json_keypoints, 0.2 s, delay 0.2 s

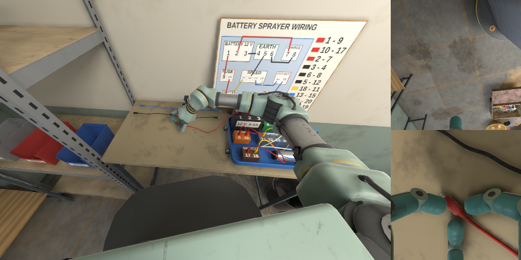R 588 -3 7, 25 47 -85, -40 -75 -53, 22, tips 0 -19 133, 16 9 132, -17 9 133. L 220 384 326, 0 0 -100, 0 -100 0, 142, tips 0 82 147, 71 -41 147, -71 -41 147. Base. Head -10 50. Camera 101 -12 530, 63 -11 -77, -17 -99 0
{"right": {"points": [558.5, -59.1, 108.6, 596.4, 12.8, 17.9, 579.6, -18.6, -4.3], "thumb": [0.0, -19.3, 132.8], "index": [16.3, 9.2, 132.4], "middle": [-16.6, 9.0, 132.7]}, "left": {"points": [219.9, 383.9, 445.5, 219.7, 302.8, 325.5, 219.7, 464.9, 325.5], "thumb": [0.0, 82.0, 146.6], "index": [71.1, -41.0, 146.5], "middle": [-71.1, -41.0, 146.5]}, "base": [0.0, 0.0, 0.000], "head": [-0.173, 0.874]}

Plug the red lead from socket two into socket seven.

{"right": {"points": [558.4, -59.0, 107.3, 594.0, 8.9, 13.7, 581.5, -14.5, -2.8], "thumb": [0.0, -13.4, 132.8], "index": [11.4, 6.3, 132.4], "middle": [-10.4, 6.3, 132.7]}, "left": {"points": [220.3, 384.0, 445.4, 220.0, 303.0, 325.3, 220.0, 465.1, 325.4]}, "base": [0.1, -0.1, 0.000]}
